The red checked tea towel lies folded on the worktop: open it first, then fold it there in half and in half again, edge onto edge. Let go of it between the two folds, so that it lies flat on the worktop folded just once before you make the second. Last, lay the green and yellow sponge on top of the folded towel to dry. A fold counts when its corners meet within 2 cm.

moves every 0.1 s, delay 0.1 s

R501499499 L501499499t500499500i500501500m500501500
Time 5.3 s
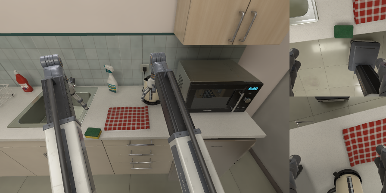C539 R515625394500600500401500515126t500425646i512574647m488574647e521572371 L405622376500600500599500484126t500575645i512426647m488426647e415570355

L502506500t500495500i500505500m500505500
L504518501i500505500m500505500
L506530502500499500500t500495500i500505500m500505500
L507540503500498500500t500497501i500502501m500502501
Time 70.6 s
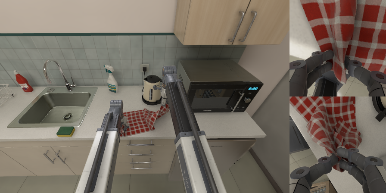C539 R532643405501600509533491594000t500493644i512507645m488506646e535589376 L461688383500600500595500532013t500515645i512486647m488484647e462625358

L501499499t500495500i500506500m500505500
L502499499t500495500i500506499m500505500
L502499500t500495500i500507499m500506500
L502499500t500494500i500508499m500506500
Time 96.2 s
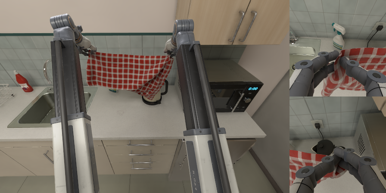C539 R538571436500567574600500501000t500496646i512501647m488508647e540543369 L421571434499571571600500502000t500511646i512495647m488493647e429541370

R500532487492499500500 L501530486495500500500
R500537483490499500500 L500534482493500500500
R501538477490500500500 L500535476491500500500
R500536472490500500500 L501533472490501500500
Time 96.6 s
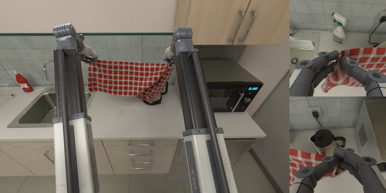C539 R538584431499575567600500501000t500496646i512501647m488508647e540551368 L422583429499575566600500502000t500511646i512495647m488493647e429549368

R500534468489500500500 L501531469490501500500
R500532467489500500500 L500530467490500500500
R501531467489500500500 L500529466490500500500
R501531466489500500500 L501528466489500500500
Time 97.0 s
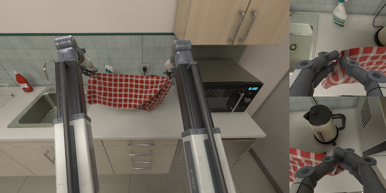C539 R538600419499584555600500501000t500496646i512501647m488508646e540560363 L422597417499584555600500501000t500511646i512495647m488493647e429558362

R501531466489500500500 L501528466489500500500
R500531466489500500500 L501528466489500500500
R500530466489500500500 L501528466489500500500
R500530466489500500500 L501528466489500500500
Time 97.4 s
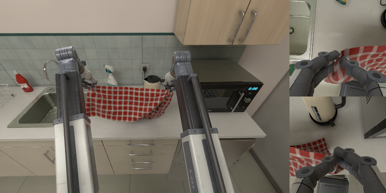C539 R538614405500591541600500501000t500496646i512501647m488508646e540569357 L422610403500591541600500501000t500511646i512495647m488493647e430565356

R501530466490500500500 L500528466490500500500
R500531466490500500500 L500529467490500500500
R499532467490500500500 L500532471490500500500
R496532470492500500500 L501536476490500500500
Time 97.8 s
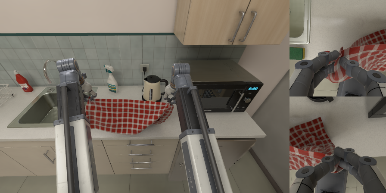C539 R538627390500596528600500501000t500496646i512501647m488508646e540578350 L422623389500596528600500501000t500511646i512495647m488493647e430574350

R492529478 L500540490493500500500
R488525486 L500542503
R485522493502500500500 L500542514499500500500
R482520497505500500500 L501540519
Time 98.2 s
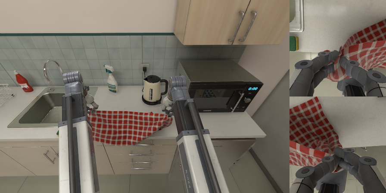C539 R535640381500598521600500501000t500496646i512501647m488508646e538588344 L422640384500598518600500501000t500511646i512495647m488493647e430587350

R477519500507500500500 L500538524
R470519502509500501500 L500535527502500500500
R464518505511500501500 L500532530503500500500
R461518507512500500500 L500529532503500500500
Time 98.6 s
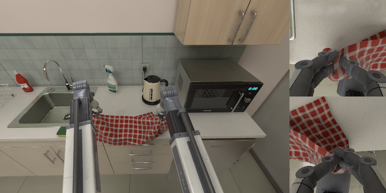C539 R525649381500595530600500501000t500496646i512501647m488508646e530597339 L422657394500598518600500501000t500511646i512495647m488493647e430601359

R458517508512500500500 L500526533503500500500
R458516508512500500500 L500523533503500500500
R463513508511499500500 L500519529503500501500
R470511506510499501500 L501516524
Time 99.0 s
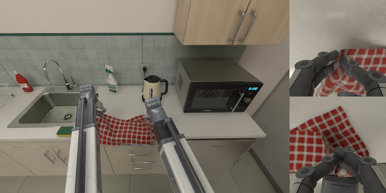C539 R508657385500589546600500501000t500496646i512501647m488508646e516606334 L422669408500598521600500501000t500511646i512495647m488493647e429611370

R477508504508500501500 L501512517502500500500
R484505503505500500500 L500508512
R491502501503500500500 L500503506
L501500502501500500500
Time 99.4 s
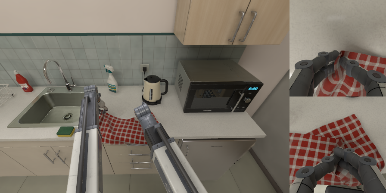C539 R497661388500583555600500502000t500496646i512501647m488508646e508612331 L422675416500597524600500501000t500511646i512495647m488493647e429616377

L501498499
hold
hold
hold
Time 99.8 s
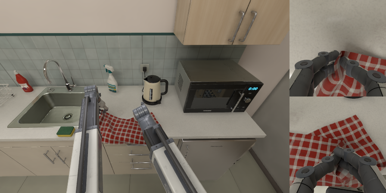C539 R496661388499583556600500501000t500496646i512501647m488508646e508613331 L422676417500597524600500501000t500511646i512495647m488493647e429616378

R501498500
hold
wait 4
R491502501499500500500 L499492490
R482505504 L497485480
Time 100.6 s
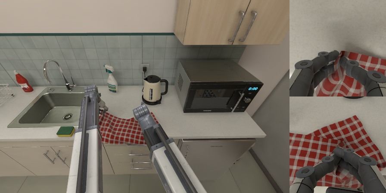C539 R496661388499583556600500501000t500496646i512501647m488508646e508613331 L422676417500597524600500501000t500511646i512495647m488493647e429616378

R473508506498500500500 L495478470501500500500
R468510507497500500500 L494475465
R464512507497500500500 L493474462
R465512508498500501500 L493473464
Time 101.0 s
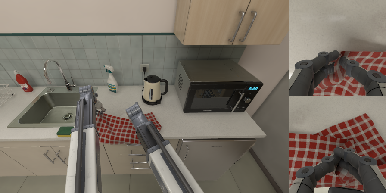C539 R486665390500584553600500501000t500496646i512501647m488508646e499615336 L420668406500597525600500501000t500511646i512495647m488493647e428610367

R469510507498500501500 L494476468
R474508505 L495480472500500500500
R481506503499500500500 L497485479
R487504502499500500500 L498488485
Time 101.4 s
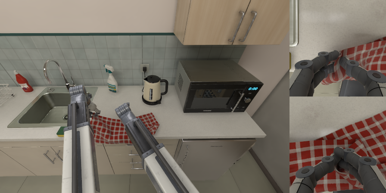C539 R473670394499586551600500501000t500496646i512501647m488508646e487618342 L417659393500597526600500501000t500511646i512495647m488493647e427603354

R494501501 L499493492
R498499500
hold
hold
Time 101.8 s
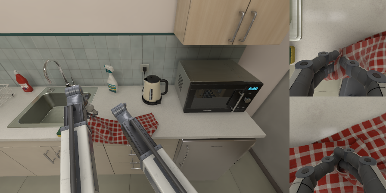C539 R469671394499587550600500501000t500496646i512501647m488508646e483619343 L416656389500597526600500501000t500511646i512495647m488493647e426601350

hold
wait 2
R499501507497499503500
R497504515494498506500
R495506523491498509500
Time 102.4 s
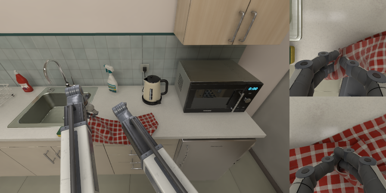C539 R468672396497588548600503502000t500496646i512501647m488508646e484619345 L417656389500597525600500501000t500511646i512495647m488493647e426601350

R494508526489497511500
R495510528489497511500
R496512527490497510500
R500515522492498508500
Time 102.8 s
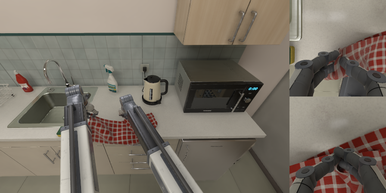C539 R465676407482593533598517504000t500496646i512501647m488508646e487619362 L417656389500597525600500501000t500511646i512495647m488493647e426601350

R504518516495499506500
R506518508
R506514504
R505510501
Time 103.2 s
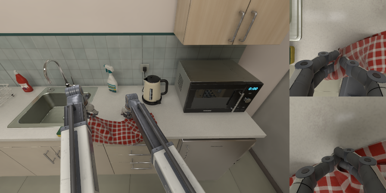C539 R466684413475593527597524505000t500496646i512501647m488508646e491625374 L416656389500597525600500501000t500511646i512495647m488493647e426601350

R504506500
hold
hold
hold
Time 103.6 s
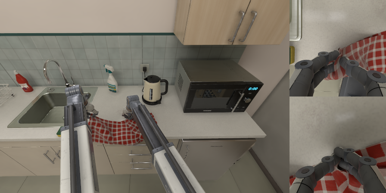C539 R467686414475593527597524505000t500496646i512501647m488508646e493628374 L416656389500597525600500501000t500511646i512495647m488493647e426601350

R500499499
R500501499
R500502499
R501502499
R501503499
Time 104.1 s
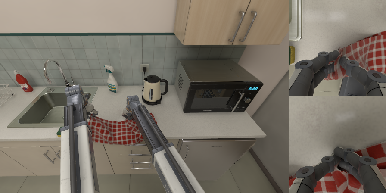C539 R467687414475593527597524505000t500496646i512501647m488508646e493629374 L416656389500597525600500501000t500511646i512495647m488493647e426601350

hold
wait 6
L500497499
L499495499500500499500
L498493500500500498500
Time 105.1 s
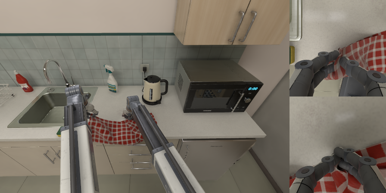C539 R467687414475593527597524505000t500496646i512501647m488508646e493629375 L416656389500597525600500501000t500511646i512495647m488493647e426601350

L497493500500500497500
L497493500500500497500
L498493499
L499493499499500498500
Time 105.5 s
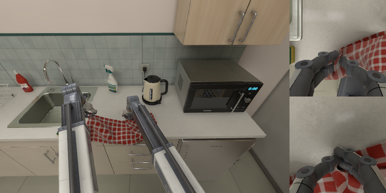C539 R467687414475593527597524505000t500496646i512501647m488508646e493629375 L415654389503597525600496501000t500511646i512495647m488493647e423599351

L498493500499500497500
L497493500
L497494499500501498500
L498493499500501498500
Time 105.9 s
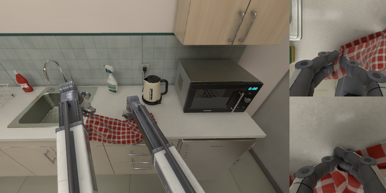C539 R467687414475593527597524505000t500496646i512501647m488508646e493629375 L414651389507597524600493501000t500511646i512495647m488493647e421597352

L498493500500500497500
L498493500499500497500
L498493500
R500503499 L498493500500500498500
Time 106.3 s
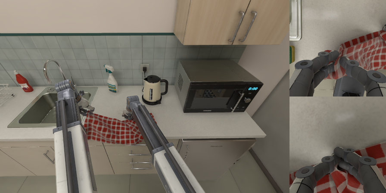C539 R467687414475593527597524505000t500496646i512501647m488508646e493629375 L413649389511597524599489500000t500511646i512495647m488493647e418595352

L498494499500500497500
R500502499 L498494499
L498493500499501498500
L498493500499501497500
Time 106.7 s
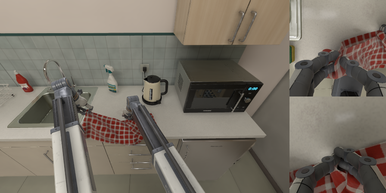C539 R467687414475593527597524505000t500496646i512501647m488508646e493629375 L412647389514596524599486500000t500511646i512495647m488493647e415593353

L498493500
L498493499500500498500
L498493499500500498500
L497493500500500497500
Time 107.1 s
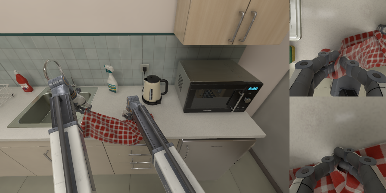C539 R467687414475593527597524505000t500496646i512501647m488508646e493629375 L411644389517596523598483500000t500511646i512495647m488493647e413591354

L498493500499500497500
L498493500
L498494500500500498500
L498494499500501497500
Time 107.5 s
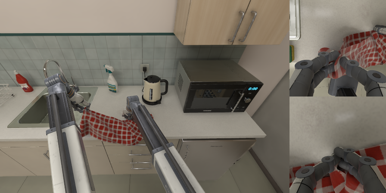C539 R467687414475593527597524505000t500496646i512501647m488508646e493629375 L410642390520595522598479500000t500511646i512495647m488493647e410589355

L498494499
hold
hold
hold
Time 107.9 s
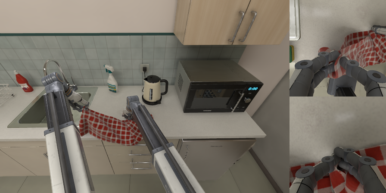C539 R467687414475593527597524505000t500496646i512501647m488508646e493629375 L409640390523595522597477499000t500511646i512495647m488493647e408588355

hold
hold
L501499500
L501500500
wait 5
L499493500500500499500t500489495i500508496
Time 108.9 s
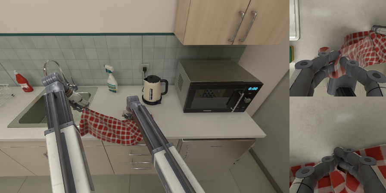C539 R467687414475593527597524505000t500496646i512501647m488508646e493629375 L410641390523595522597477499000t500511646i512495647m488493647e408589355

L498488500500500498500t500491496i500507497m500508497
L496486501501500497500t500492497i500506498m500507497
L496485501501500497500t500493497i500505498
L496484501501500497500m500506498
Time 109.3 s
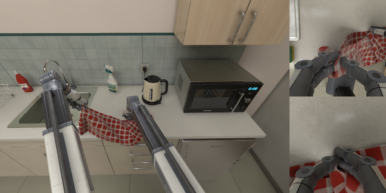C539 R467687414475593527597524505000t500496646i512501647m488508646e493629375 L409637390526594522597474499000t500511646i512495647m488493647e406586356

L496484501501500497500t500494498i500505498
L496485501501500497500
L496484501501500496500i500504498m500505498
L496484501501501497500t500494498
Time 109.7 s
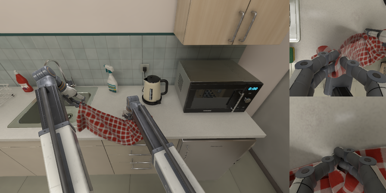C539 R467687414475593527597524505000t500496646i512501647m488508646e493629375 L407631391530593523595470498001t500512646i512495647m488494647e402582356

L496484501501501497500
L496484501501500497500
L496484501501500497500
L496484501501500497500
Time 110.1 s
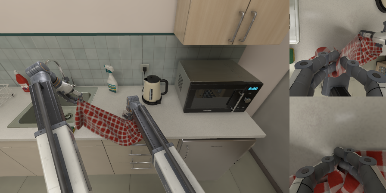C539 R467687414475593527597524505000t500496646i512501647m488508646e493629375 L405625392534591525594465497001t500512646i512495647m488494647e398577357

R501503499 L496484501501500497500i500503499
L497484501501500497500
L496484501501500497500t500496498
L496485501501501496500
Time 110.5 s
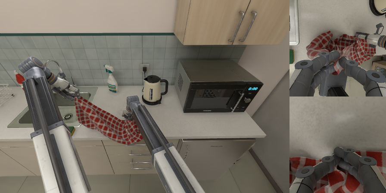C539 R467687414475593527597524505000t500496646i512501647m488508646e493629375 L403619393538589526592461497000t500510646i512495646m488495647e394573357

L496485501501501497500
L497485501501500497500
L497486501501500497500
L498489500501500498500
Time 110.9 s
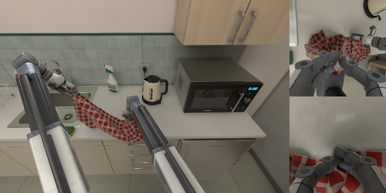C539 R467687414475593527597524505000t500496646i512501647m488508646e493629375 L401613393542587527590457496000t500510645i512496646m488495647e390569358

L498491500501500499500
hold
hold
hold
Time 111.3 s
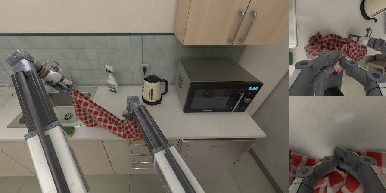C539 R467687414475593527597524505000t500496646i512501647m488508646e493629375 L400609394544585528589455495000t500510645i512496646m488495647e388566358

L501498499
hold
hold
hold
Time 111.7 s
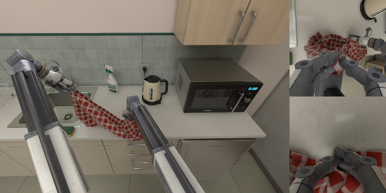C539 R467687414475593527597524505000t500496646i512501647m488508646e493629375 L400609394544585528589455495000t500510645i512496646m488495647e388566358

hold
hold
R507492498500500499500 L504499501501500501500t500493497i500505498m500506498
R514480497500500498500 L508499503501499503500t500490495i500508496m500508496
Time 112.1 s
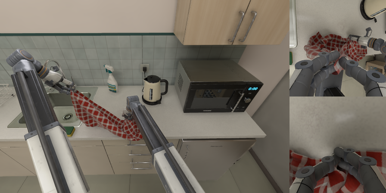C539 R467687414476593527597524505000t500496646i512501647m488508646e493629375 L400609394544585528589455495000t500510645i512496646m488495647e388566358

R520467496501500497500 L512499505502499506500t500489495m500508496
R524459495501500496500 L514499505503499507500i500508497
R527456495501501495500 L515500505503498507500
R527456495501501495500 L515500506503498507500
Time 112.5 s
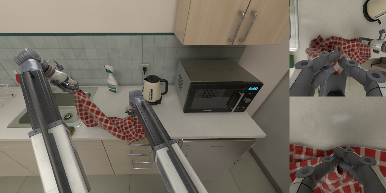C539 R476674412480594528598519505000t500496646i512501647m488508646e497619372 L405610396537588531593463495000t500510645i512496646m488496646e394566358

R526457495501501496500 L514499506503498507500
R527457496501501496500 L514498506503498507500
R529458498502501496500 L513497507503499507500
R529459499502500496500 L513496508503499507500
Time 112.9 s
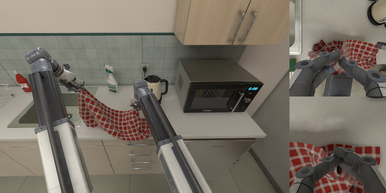C539 R487656411487594530599513503000t500496646i512501647m488508646e503604370 L410610399527590535596473497000t500510645i512496646m488496646e404565358

R530460500502500496500 L512495508503498506500
R532460500503501496500 L512493509503498506500
R533461501504501497500 L510492510503499506500
R534463503504501498500 L510491510503499506500
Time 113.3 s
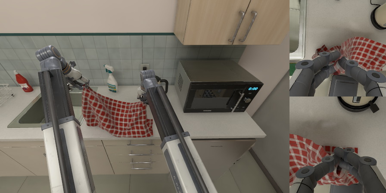C539 R500640411492594534600508503000t500496646i512501647m488508646e511590368 L415608404518590539598482498000t500510645i512496646m488496646e413564359

R535464504504500498500 L509490510503498505500
R536465505505501497500 L509489511504498505500
R536465505505501497500 L508488512504499505500
R535465506505500498500 L508487511504499505500
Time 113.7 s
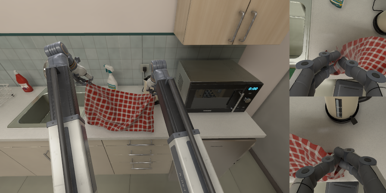C539 R515625414495592540600504502000t500496646i512501647m488508646e522579367 L418605409510589544599489499000t500510645i512496646m488496646e420561361

R535464507506500498500 L507486512504499504500
R533463508507501498500 L507485513505499504500
R529461510507501498500 L506481515506499504500
R526460512508501499500 L506478516506499504500
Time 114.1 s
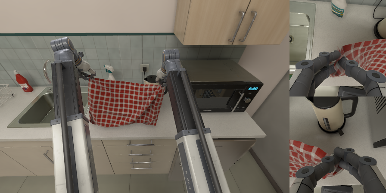C539 R529610418498588548600501502000t500496646i512501647m488508646e532568366 L420599415504587549600496500000t500510645i512496646m488496646e425558363

R521458515509500499500 L504474519508499503500
R516457517510500499500 L503471520509499502500
R509456520511500499500 L502468521510499501500
R505458521512500500500 L501466521510500500500
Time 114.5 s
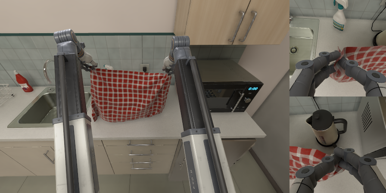C539 R537592425499581559600500502000t500496646i512501647m488508646e539556367 L422588424500581559600500501000t500510645i512496646m488496646e429552367

R502463520511500500500 L500468519510500500500
R501468516509500500500 L500473516509500500500
R500475512507500500500 L500479512507500500500
R501482508506500500500 L500484508505500500500
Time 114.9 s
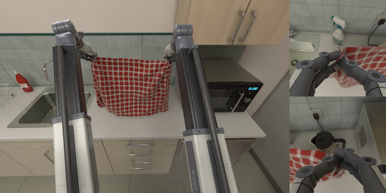C539 R538578434499572569600500502000t500496646i512501647m488508646e540547370 L422576433500573569600499501000t500510645i512496646m488496646e429545370

R501490503 L500491503
hold
L501498498
hold
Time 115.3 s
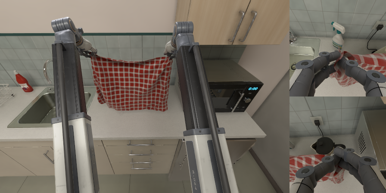C539 R538575436499569572600500502000t500496646i512501647m488508646e540545370 L422574435499571571600499501000t500510645i512496646m488496646e428543370

hold
hold
L500498498
R500498498 L500498497
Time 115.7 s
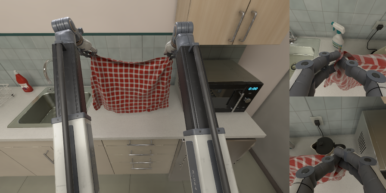C539 R538575436499569572600500502000t500496646i512501647m488508646e540545370 L422574434499571571600499501000t500510645i512496646m488496646e429543370

hold
L500498498
hold
hold
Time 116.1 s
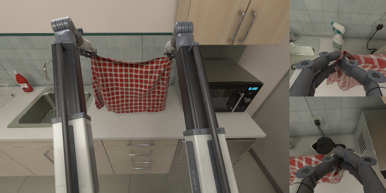C539 R538575436499569572600500502000t500496646i512501647m488508646e540545370 L422574434499571571600499501000t500510645i512496646m488496646e429543370

hold
hold
hold
hold
